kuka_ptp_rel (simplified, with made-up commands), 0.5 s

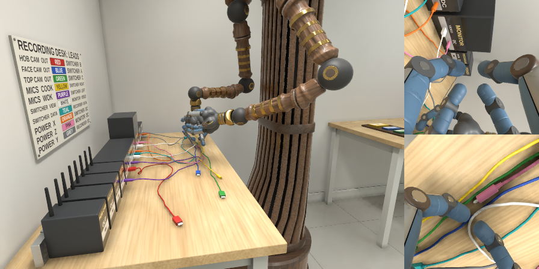R joints -41 -21 15 113 6 -92 20, 361 -146 38, -1 0 -100, 99 13 -1, 14, tips 0 -16 163, 146 0 158, 0 17 163, -146 0 158. L joints -59 -42 10 111 -112 -22 -11, 436 55 192, 85 -50 -15, 45 56 69, 30, tips 0 25 179, 25 0 179, 0 -25 179, -25 0 179. Torso joints 600. Base. Camera 528 1252 436, -14 -96 -25, -99 15 -3

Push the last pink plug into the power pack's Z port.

R: PTP_REL {A1 -1.10, A2 0.31, A3 0.61, A4 -4.16, A5 0.01, A6 3.77, A7 -5.61}
R: GRIP(11.4)
R: SET_index({index_x 1.2, index_y 0.4, index_z -1.3})
R: SET_middle({middle_x 0.0, middle_y 0.0, middle_z 1.0})
L: GRIP(30.9)
